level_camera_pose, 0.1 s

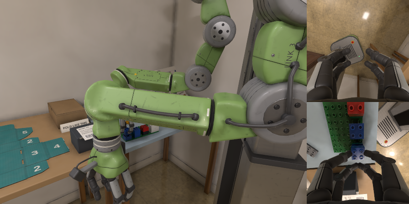R -125 411 748, 0 100 0, 56 0 -83, 25, tips 18 -20 146, 18 21 146, -18 5 146, -18 -4 146. L -95 380 349, 0 100 0, -80 0 60, 36, tips 19 26 147, 18 -26 146, -18 -26 146, -18 26 147. Base. Camera 467, 1 34 94, 100 -3 0
R469603437500600500556500417025t500500500i500500500m500500500r500500500 L476595337500600500420500560036t500500500i500500500m500500500r500500500 B500500500

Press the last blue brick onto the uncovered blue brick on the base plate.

R469603437500600500556500417010t500526488i500460477m500462472r500538472 Lm500500501
